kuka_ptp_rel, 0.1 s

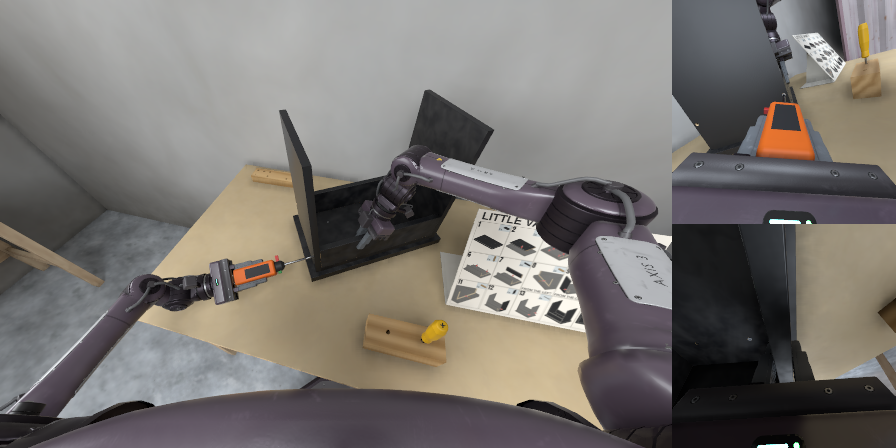R joints 84 30 -97 76 -67 20 29, 524 -69 876, -14 40 -91, -95 -32 0, 18. L joints -5 47 -9 84 -59 49 163, 429 213 868, 32 -95 0, -86 -29 -41, 42. Torso joints 725. Base. Head 0 50. Camera 128 5 1432, 64 0 -77, 0 -100 0

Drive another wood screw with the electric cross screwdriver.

R: GRIP(0.0)
L: GRIP(31.8)
